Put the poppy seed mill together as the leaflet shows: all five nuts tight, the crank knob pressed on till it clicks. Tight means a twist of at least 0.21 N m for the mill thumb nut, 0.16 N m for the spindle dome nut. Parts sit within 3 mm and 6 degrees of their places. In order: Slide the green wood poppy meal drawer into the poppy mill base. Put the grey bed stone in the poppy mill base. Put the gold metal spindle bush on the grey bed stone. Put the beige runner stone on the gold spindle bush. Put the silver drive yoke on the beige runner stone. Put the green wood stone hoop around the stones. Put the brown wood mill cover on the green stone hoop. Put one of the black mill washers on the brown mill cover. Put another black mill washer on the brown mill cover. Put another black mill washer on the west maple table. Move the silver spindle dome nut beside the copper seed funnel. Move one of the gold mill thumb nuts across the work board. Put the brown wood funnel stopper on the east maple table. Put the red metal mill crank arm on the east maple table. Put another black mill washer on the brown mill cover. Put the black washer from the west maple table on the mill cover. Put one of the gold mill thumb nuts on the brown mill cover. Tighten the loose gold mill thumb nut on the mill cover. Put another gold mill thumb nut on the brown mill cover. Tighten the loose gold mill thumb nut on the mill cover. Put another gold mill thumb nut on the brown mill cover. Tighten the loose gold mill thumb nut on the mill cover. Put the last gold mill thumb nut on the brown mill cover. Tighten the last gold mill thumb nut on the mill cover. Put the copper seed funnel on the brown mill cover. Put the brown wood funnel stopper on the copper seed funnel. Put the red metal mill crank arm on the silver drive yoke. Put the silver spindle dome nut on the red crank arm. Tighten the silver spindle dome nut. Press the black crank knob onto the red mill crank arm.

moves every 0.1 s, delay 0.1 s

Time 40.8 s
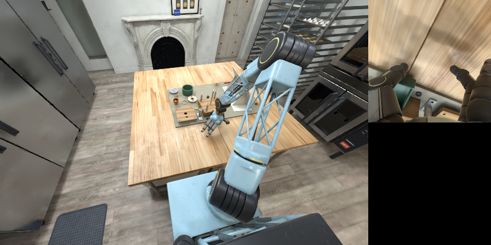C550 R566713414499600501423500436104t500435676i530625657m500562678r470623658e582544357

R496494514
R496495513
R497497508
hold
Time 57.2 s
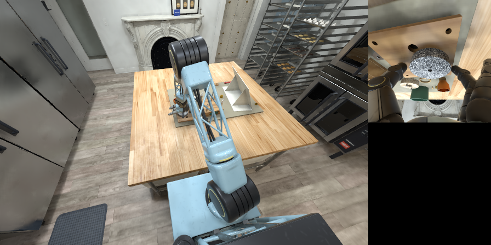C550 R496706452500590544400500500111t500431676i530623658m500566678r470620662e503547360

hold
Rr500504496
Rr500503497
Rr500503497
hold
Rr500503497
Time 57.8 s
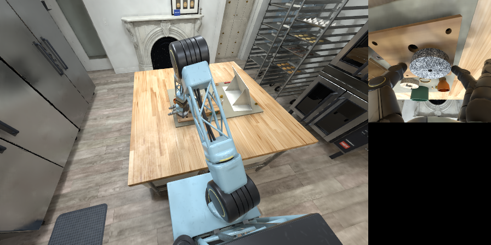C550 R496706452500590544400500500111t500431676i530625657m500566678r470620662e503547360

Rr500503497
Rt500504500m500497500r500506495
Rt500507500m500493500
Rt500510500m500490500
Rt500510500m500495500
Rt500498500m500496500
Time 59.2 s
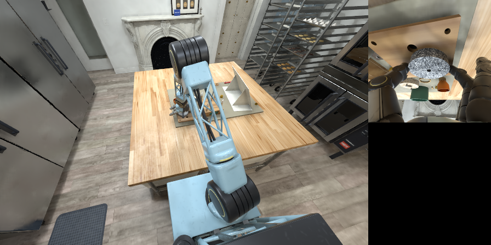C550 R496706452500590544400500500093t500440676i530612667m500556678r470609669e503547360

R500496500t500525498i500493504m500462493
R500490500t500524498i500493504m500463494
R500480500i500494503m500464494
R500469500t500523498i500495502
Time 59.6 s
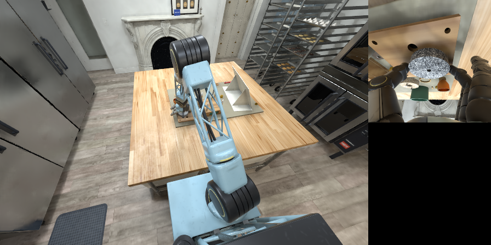C550 R496705452500590544400500500093t500439676i530603673m500556678r470606671e504546359

R504458500i500496502
R508450502i500496502r500501499
R518449506
R530454510499499500500e545479488
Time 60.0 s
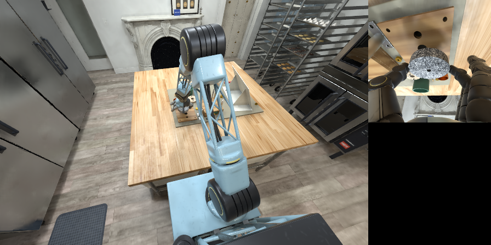C550 R498689452500590544400500499093t500439676i530597675m500556678r470606671e515536353

R539461514499498501500e542484490
R543465515500498501500e538488491
R545468515500498500500t500530497i500499500m500455491e534490492
R545469515500498500500t500533496m500451489e532492493
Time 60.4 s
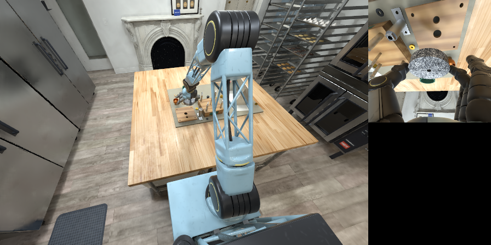C550 R512672457499590544400500497093t500439676i530596676m500556678r470603674e531528348

R544469515500498501500t500534496m500450488e535494493
R544469515500498501500e537495493
R546468515500498500500e537497493
R545468515
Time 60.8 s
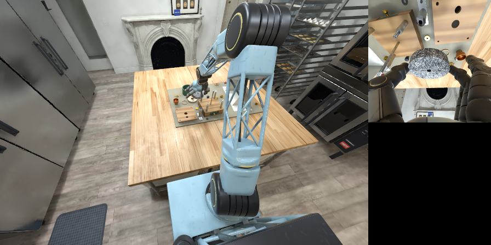C550 R531660464497590544400500494093t500440676i530594676m500556678r470603674e546525345

R545468515500498500500
R545468515
R544475514501498501500
R541488513
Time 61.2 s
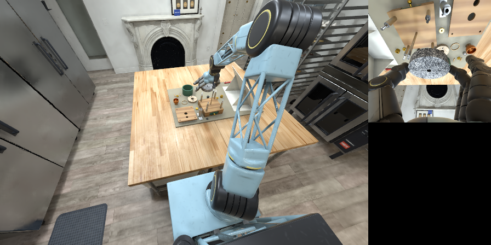C550 R550647470497590543400500492093t500440676i530595676m500556678r470603674e560525342

R532502511500499500500
R517514506
R504516502
R500508499
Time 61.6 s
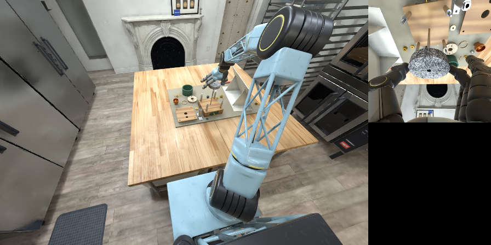C550 R563647475495590543401500490093t500440676i530595676m500556678r470603674e568528344

hold
R500498499501500500500
hold
hold
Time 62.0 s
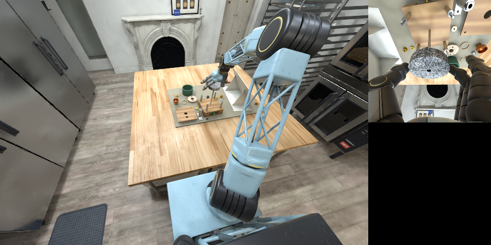C550 R563649475495590544401500490093t500440676i530595676m500556678r470603674e569529345

R500498499
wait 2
R501504499
R502509498
R502510499
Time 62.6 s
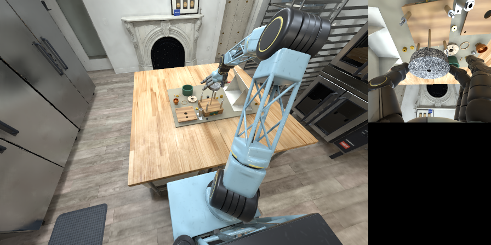C550 R563650475495590544401500490093t500440676i530595676m500556678r470603674e569529345

R501507500
R500505499
R500504499
R500502499
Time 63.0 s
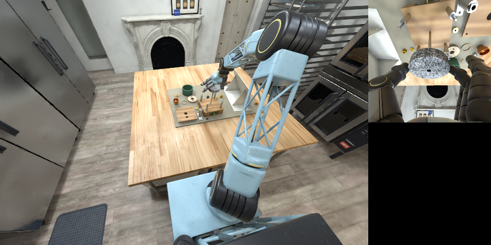C550 R564654475495590544401500490093t500440676i530595676m500556678r470603674e570531347

hold
hold
hold
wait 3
R500507500
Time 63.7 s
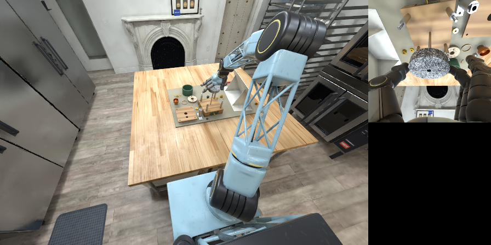C550 R564655474495590544401500490093t500440676i530595676m500556678r470603674e570531347

R500517500
R500526500
R500529500
R500530499
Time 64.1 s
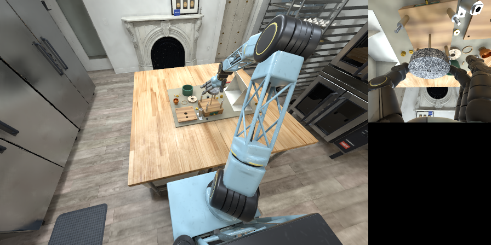C550 R564662475495590544401500490093t500440676i530595676m500556678r470603674e570533350

R500530499
R499530499
R500530499
R500530499
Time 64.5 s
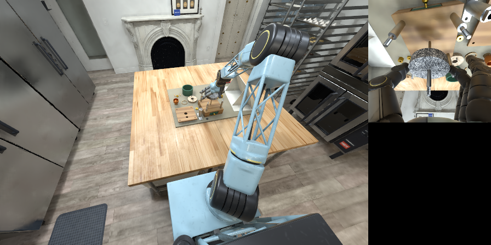C550 R564676475495590544401500489093t500440676i530595676m500556678r470603674e571539356

R500530499
R500530499
R500529499
R500522499
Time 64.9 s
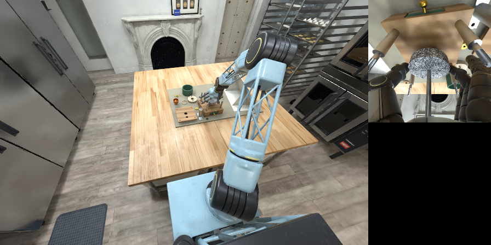C550 R564689475495590544401500490093t500440676i530595676m500556678r470603674e572546363

R500515499
R500509499
R500507499
R500503500
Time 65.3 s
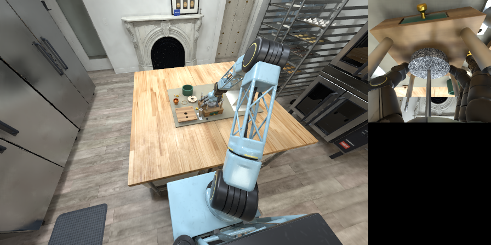C550 R564697475495590544401500490093t500440676i530595676m500556678r470603674e572550367

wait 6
R500502500t500517499i500499500m500474497r500503498
Rt500499500i500500501m500499500r500501500
Ri500499500m500501500
Ri500499500
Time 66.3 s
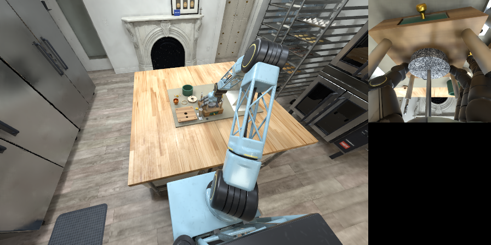C550 R564698475495590544401500490095t500439676i530597675m500557678r470602674e572551367

Rt500500501i500499500r500500501
Rt500499500i500501500m500501500
Rt500494500i500503499m500505500r500503498
Rt500491500i500512493m500510500r500512491
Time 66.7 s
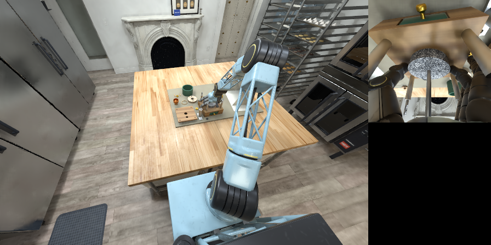C550 R564698475495590544401499490098t500437676i530598675m500558678r470603673e572551367

R500496500i500513493m500508500r500511492
R500491499t500496500i500525483m500504500r500517488
R500483499t500499500i500521484r500513491
R499475499t500501500i500512490
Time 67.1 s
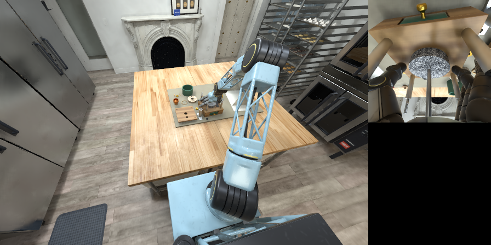C550 R564697475495590544401500490115t500429676i530614666m500567678r470609669e572550366

R499472499t500502500i500506494r500505495
R499476499t500502500i500504496r500507494
R500486500i500500499
R500494501i500499500
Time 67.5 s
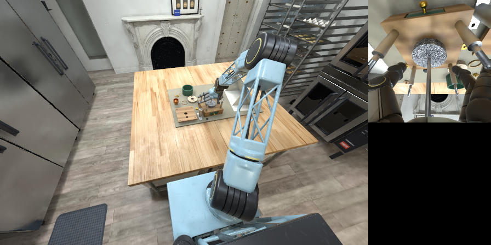C550 R564687475495590544401500490114t500430676i530626656m500567678r470620660e572545362

Rr500501499
Ri500503497
hold
R500494500t500503500i500504496m500496500
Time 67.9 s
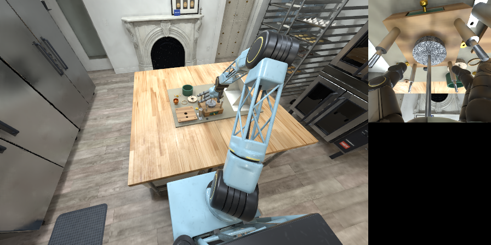C550 R564685475495590544401500490113t500430676i530621660m500567678r470624657e572544361

R500484500t500507500i500503497m500493500
R501470500t500510500m500490500
R502456502500501500500t500510500m500489500e494480482
R509456510500505500500m500489500
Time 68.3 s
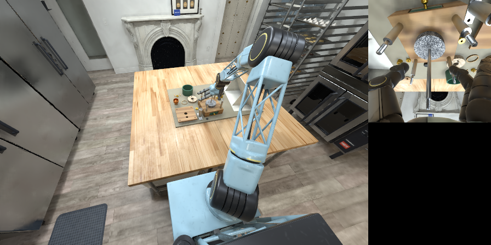C550 R564677475495590544401500490098t500438676i530621660m500559678r470625657e572541358

R519467524500510500500t500506500m500489500
R529485536499514500500t500506500m500489500
R534499542499516500500t500507499m500488500
R535506542500517499500t500508500m500488500
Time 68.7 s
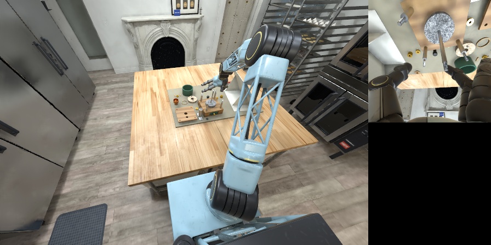C550 R573665486502590543400499506078t500445676i530621660m500545678r470625657e568539358

R535508542501517499500t500509500m500489500
R534509542501517499500t500510500m500495500
R535509542501517499500t500511500m500497500
R533511540501516499500t500512500
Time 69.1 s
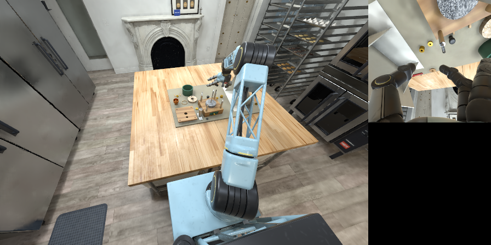C550 R588668504512590541405499530057t500455676i530621660m500535678r470625657e564554371

R530515537501515499500t500506499i500503498m500488498r500498502
R526523532501513499500t500501500i500504496m500499500r500499500
R518537522501509499500t500502500
R510550512501505499500t500503500r500501499
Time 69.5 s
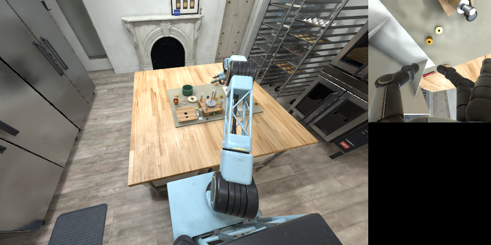C550 R601676518521590538413500549044t500462676i530623658m500529677r470623659e564575384

R503554505t500503500i500501499r500503497
R501550501r500503497
R500539499r500505496
R500526499
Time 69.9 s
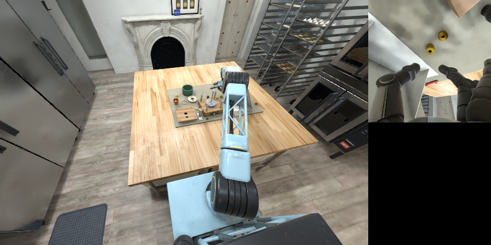C550 R602697520522590537414500551045t500464676i530625657m500533678r470620661e564591390

R499511500r500505496
Rr500503497
hold
hold
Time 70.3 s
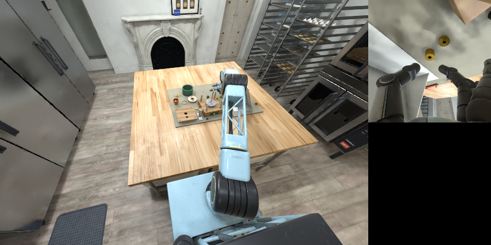C550 R602701521523590538414500551045t500465676i530625657m500533678r470624657e564594391

hold
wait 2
R501510500
R502519501
R502524502
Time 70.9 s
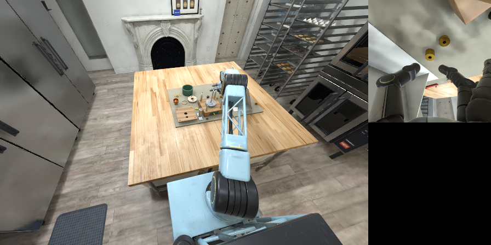C550 R602703521522590538414500551045t500465676i530625657m500533678r470625657e564595391

R501521502
R500516500
R499511500
R499506500
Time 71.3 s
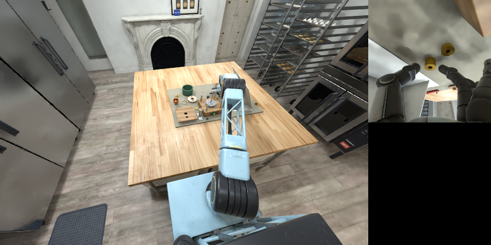C550 R603712521522590538414500551045t500465676i530625657m500533678r470625657e565602393

hold
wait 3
Rt500502500m500498500
Rt500505500m500495500
Rt500508500m500492500
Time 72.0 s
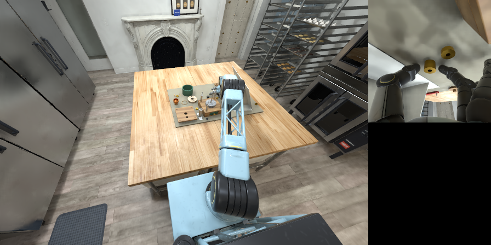C550 R603713521522590538414500551044t500465676i530625657m500532678r470625657e565603393

Rt500511500m500490500
Rt500502499i500500501m500497499r500499501
Rt500505499i500496504m500492498r500495504
Rt500507498i500493506m500488496r500493506
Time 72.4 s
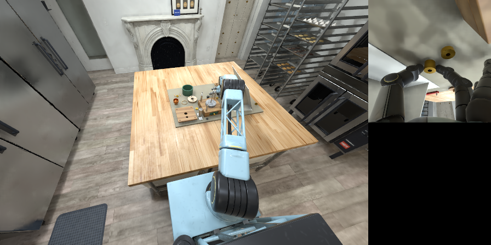C550 R603713521522590538414500551027t500474676i530625656m500524678r470625657e565603393

Rt500509498i500490508m500486496r500492506
Rt500509498i500491507m500487496r500492506
Ri500495504r500492506
Ri500498502r500492505
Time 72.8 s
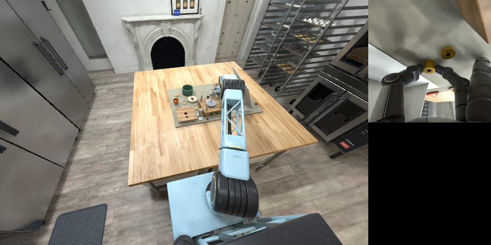C550 R603713521522590538414500551023t500475675i530612668m500521677r470616664e565603393

Ri500499501r500492505
Rt500508497r500492505
R500498500r500492505
R500493500r500492505
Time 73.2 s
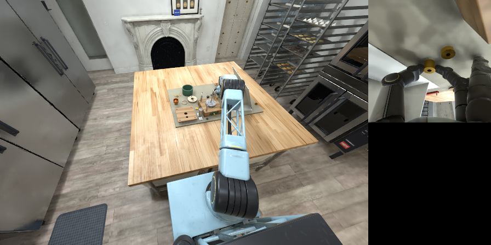C550 R603713521523590538414500551023t500475675i530608670m500522677r470606670e565603393

R500485500r500491504
R500474499
R499465497
R495455494500498500500
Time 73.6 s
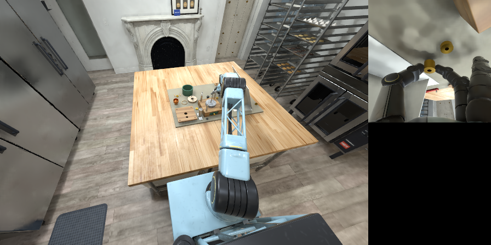C550 R603708521523590538414500551023t500476675i530608670m500522677r470596676e565598392

R491448490500497500500
R487446484499495500500
R483449479499494500500
R479454474499492500500
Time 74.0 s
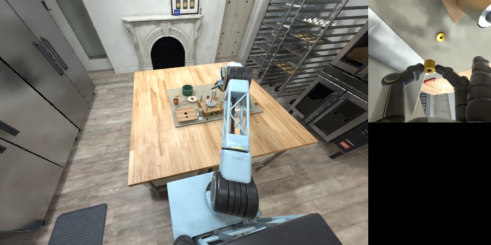C550 R599687517521590539412500547023t500476675i530608670m500522677r470595676e563580386

R475457470499491501500
R473461467499490501500
R471465465499489501500
R470468464499488500500
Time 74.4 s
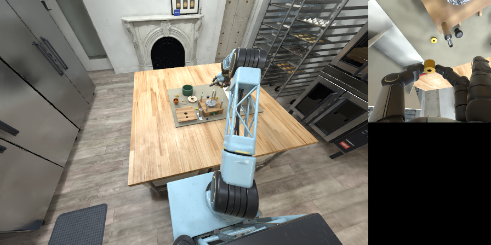C550 R589669505516590542406500535023t500476675i530608670m500522677r470595676e562557374

R469468463499488500500
R470469463499489501500
R470471464499489501500
R472476465499489501500
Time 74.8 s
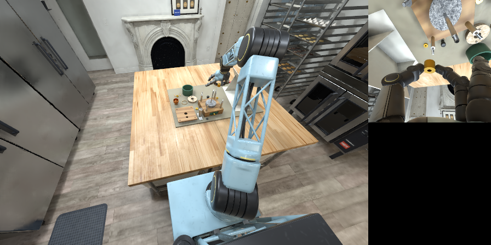C550 R576656489509590544402500519023t500476675i530608670m500522677r470595676e562539359

R473482468499489500500
R480494476499492500500
R487505485499495501500
R494508493
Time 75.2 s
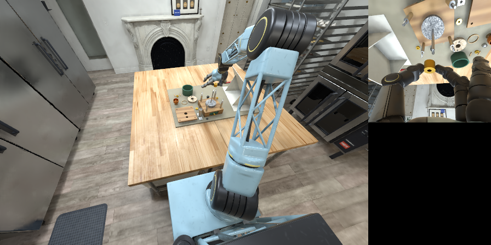C550 R565648477503589545400501505023t500476675i530609670m500522677r470595676e562528347

R498503498
hold
hold
hold
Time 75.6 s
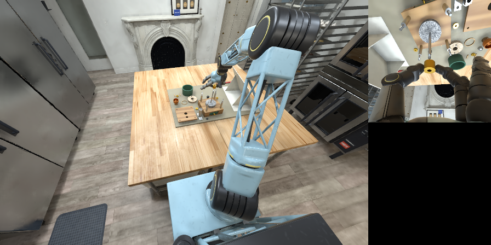C550 R564650474501590544400500503023t500476675i530609670m500522677r470595676e562528346

hold
hold
R500505501
R501510502
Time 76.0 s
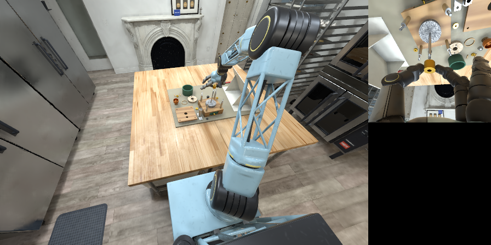C550 R564650475501590544400500503023t500476675i530609670m500522677r470595676e562528346

R501511501
R500508500
R500505499
R500505500
